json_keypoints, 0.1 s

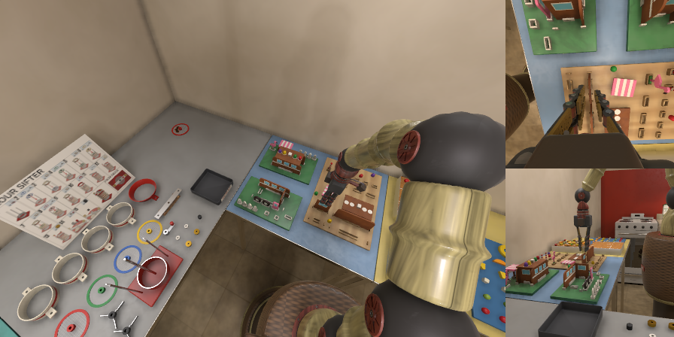R 532 -24 123, 0 1 -100, 96 -26 -1, 20. Base. Camera 50 206 935, 57 12 -81, 21 -98 0
{"arm": {"points": [532.5, -25.6, 243.2, 512.9, -18.9, 123.4, 551.5, -29.5, 123.1]}, "base": [0.0, 0.0, 0.000]}

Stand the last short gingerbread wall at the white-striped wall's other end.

{"arm": {"points": [533.2, -25.3, 236.6, 513.3, -19.7, 116.7, 552.0, -29.9, 116.5]}, "base": [0.1, 0.0, 0.000]}
